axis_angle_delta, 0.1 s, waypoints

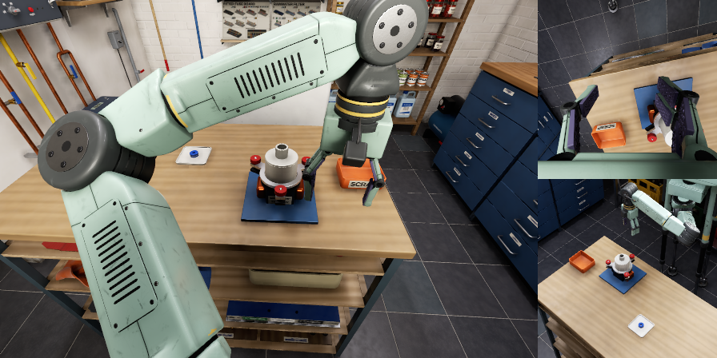R 512 -197 186, -1 0 -100, 46 89 -1, 84. Base. Camera 239 -17 475, 75 -16 -65, -21 -98 0

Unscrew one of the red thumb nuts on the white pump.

position: 8.6 5.2 0.8; rotation: 0.00 -0.03 -1.00 20.0; gripper: 3.2
base: 0.0 0.0 0.0
